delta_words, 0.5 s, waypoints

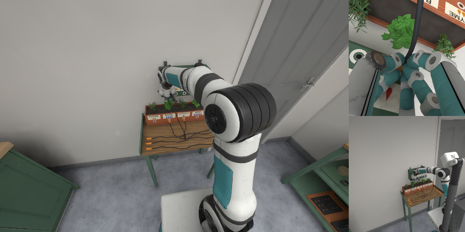R -54 444 674, -7 84 54, -92 -26 29, 4, tips 0 -18 149, 14 -6 147, 3 -2 148, -5 6 151, -17 -6 144. Base. Camera 732, 0 68 73, 100 0 0

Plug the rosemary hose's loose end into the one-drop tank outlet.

R right 1 up 14 near 13 tipaway 0 open 38t500489498i513497499m513525500r488517495l490497502 B500500500
